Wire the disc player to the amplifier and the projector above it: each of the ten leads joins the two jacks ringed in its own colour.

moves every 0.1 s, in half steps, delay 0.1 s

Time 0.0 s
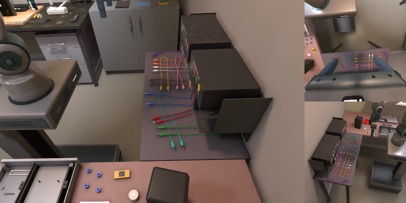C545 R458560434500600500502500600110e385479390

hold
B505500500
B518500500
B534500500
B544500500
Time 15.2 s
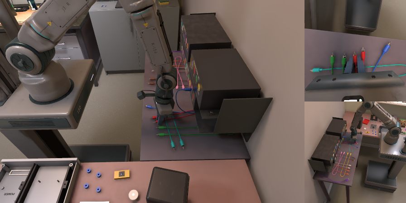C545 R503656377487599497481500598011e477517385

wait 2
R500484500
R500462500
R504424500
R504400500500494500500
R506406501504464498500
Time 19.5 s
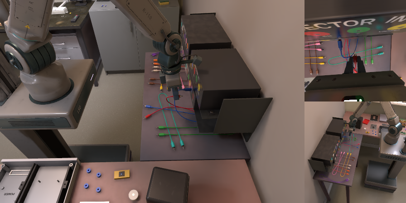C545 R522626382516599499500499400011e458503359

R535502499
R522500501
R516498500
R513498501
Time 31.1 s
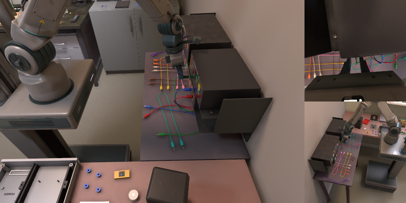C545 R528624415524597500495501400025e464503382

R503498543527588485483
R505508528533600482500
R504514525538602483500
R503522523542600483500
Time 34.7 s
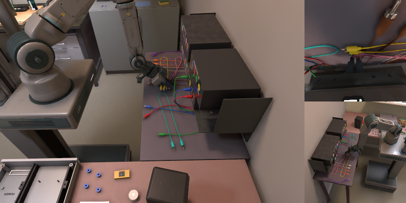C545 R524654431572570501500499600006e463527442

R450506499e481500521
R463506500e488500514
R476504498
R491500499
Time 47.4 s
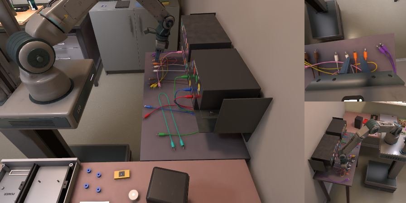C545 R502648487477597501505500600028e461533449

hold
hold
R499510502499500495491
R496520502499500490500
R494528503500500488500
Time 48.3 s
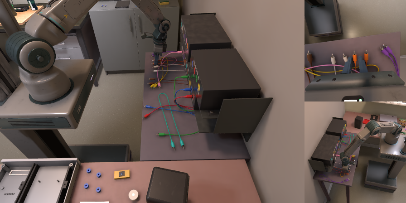C545 R501654488484599501505500600019e458535452

hold
hold
R500500500498500499481
hold
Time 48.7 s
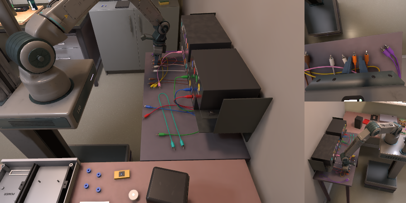C545 R501656488485599501505499600019e458536453

R500500500
hold
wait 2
R503482499
R505460499
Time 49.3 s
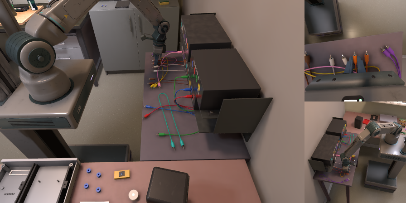C545 R501656488485599500505500600011e458536453

R507424500
R511398497502496501500
R513392489504470498500
R513404477508440493500
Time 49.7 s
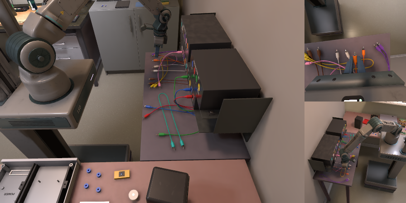C545 R503639488485599501502499600011e455527450

R511428474509416492500
R510448471510402490500
R509464468509396489500
R508470463507396488500
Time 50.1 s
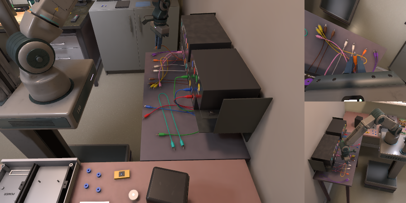C545 R505626483490600501452495587011e454515441

R508476458504396489500
R510482455503396490500
R508488454501396491500e503474455
R507492451499396490500e502476457
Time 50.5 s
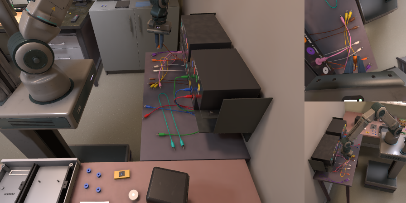C545 R507621473499600500403499522011e455508430

R506496453497396489500e503478455
R509498452497396489500e507480451
R509498452494396490500e506482453
R507500451493396489500e506484453
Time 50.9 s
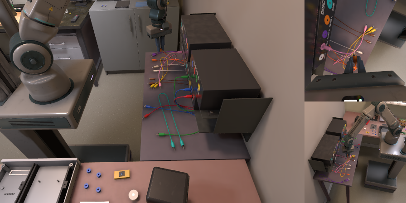C545 R508620464505600500409505459011e456504421

R507502451490396490500e505488455
R510502450490398490500e505490455
R516504445489406491500
R521508443489420491500
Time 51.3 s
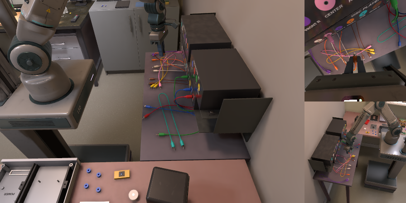C545 R510621453513599500469504405011e457501411

R525512457491450495500
R525516477497478498500
hold
R505504499
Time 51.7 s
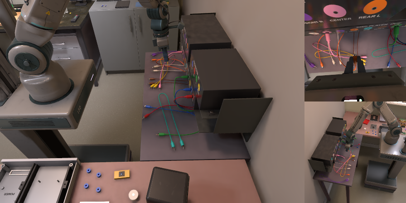C545 R515623445516599500500500400011e460502405

hold
R500500500500500500500
hold
hold
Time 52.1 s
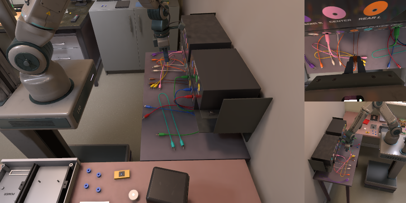C545 R515624445516599500500500400011e461502405

hold
R519506499
R540510498
R558512496499500502500
R559510497
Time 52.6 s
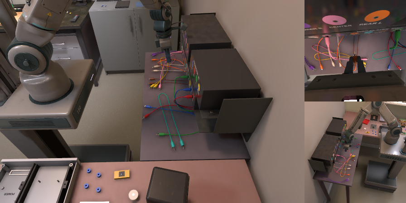C545 R519625445516599500500500400011e463504405

R549506498
R535504499
R522500499
R516500500
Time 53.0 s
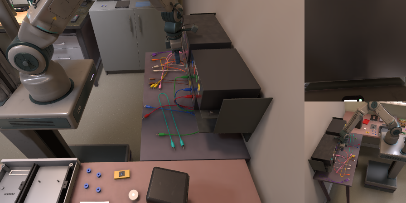C545 R529626445515599499500499400011e469510404

R513500501
R513500501
R521500500
R525500501
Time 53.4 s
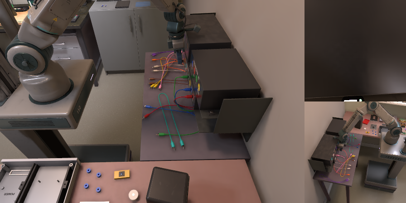C545 R531626445515599499500499400011e471511403

R526500503
R520500505
R519500504
hold
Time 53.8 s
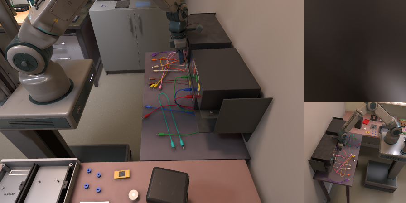C545 R533626444514599499500499400011e472513403

hold
R510500503
R503500502502500497514
R502500504
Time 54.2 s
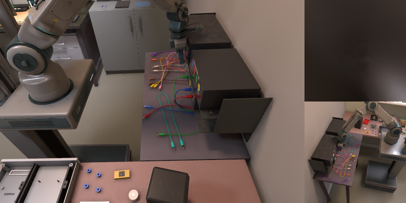C545 R533626444514599499500499400011e472513403

hold
hold
R496498500
R482496499
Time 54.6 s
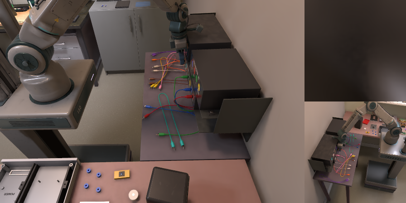C545 R533626445515599499500499400025e471512403

R462492501500502500500
R431484511502508501500
R410478524502520504500
R417482540505552507500
